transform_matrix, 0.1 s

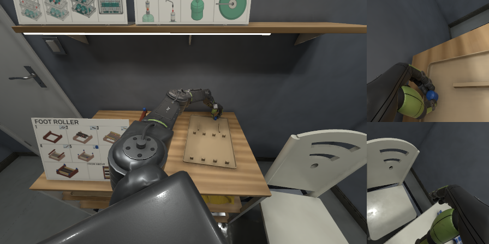R 455 -187 381, 0 0 -100, 100 0 0, 96, tips 15 -12 123, 21 106 124, 4 106 125, -13 107 122, -28 104 102. L 584 565 34, 1 0 -100, -99 12 -1, 15, tips 15 -32 124, 24 -62 126, 6 -61 125, -10 -40 62, -21 -40 56. Base. Head 62 42. Camera 62 75 601, 35 65 -67, 88 -47 0
right matrix: 0.001 1.000 -0.003 0.455 1.000 -0.001 -0.001 -0.187 -0.001 -0.003 -1.000 0.381; gripper: 0.096; thumb: 0.015 -0.012 0.123; index: 0.021 0.106 0.124; middle: 0.004 0.106 0.125; ring: -0.013 0.107 0.122; little: -0.028 0.104 0.102
left matrix: -0.115 -0.993 0.007 0.584 -0.993 0.115 0.002 0.565 -0.003 -0.007 -1.000 0.034; gripper: 0.015; thumb: 0.015 -0.032 0.124; index: 0.024 -0.062 0.126; middle: 0.006 -0.061 0.125; ring: -0.010 -0.040 0.062; little: -0.021 -0.040 0.056
base: 0.000 0.000 0.000
head: 1.083 0.735

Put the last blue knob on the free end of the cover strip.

right matrix: 0.001 1.000 -0.002 0.455 1.000 -0.001 -0.001 -0.187 -0.001 -0.002 -1.000 0.381
left matrix: -0.197 -0.980 0.005 0.576 -0.980 0.197 -0.001 0.566 0.000 -0.005 -1.000 0.071; gripper: 0.000; thumb: 0.016 -0.040 0.122; index: 0.023 -0.056 0.124; middle: 0.006 -0.058 0.123; ring: -0.010 -0.040 0.059; little: -0.021 -0.040 0.054
